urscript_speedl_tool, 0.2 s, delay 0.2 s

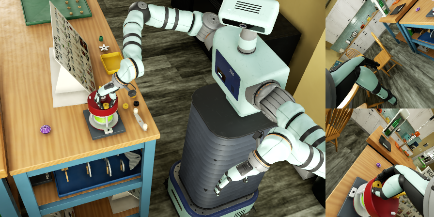R -136 1032 972, 1 100 -1, -100 1 -7, 16, tips 14 28 103, 20 55 105, 6 57 105. L 278 940 583, 0 100 0, 92 0 39, 81, tips 13 10 103, 18 -89 104, 3 -90 105. Base. Camera 1188, 6 73 68, 100 -8 0

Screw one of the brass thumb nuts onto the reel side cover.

speedl(in_tool([0.005, -0.001, -0.004, -0.05, 0.00, 1.73]), a=5) # right
rq_move(246) # right
set_thumb([0.000, -0.064, 0.021]) # right
set_index([0.010, 0.045, 0.011]) # right
set_middle([0.004, 0.051, 0.016]) # right
speedl(in_tool([0.000, 0.000, 0.000, 0.00, 0.00, 0.00]), a=5) # left
rq_move(0) # left
set_thumb([0.000, 0.000, 0.000]) # left
set_index([0.000, 0.000, 0.000]) # left
set_middle([0.000, 0.000, 0.000]) # left
set_base([0.000, 0.000, 0.00])
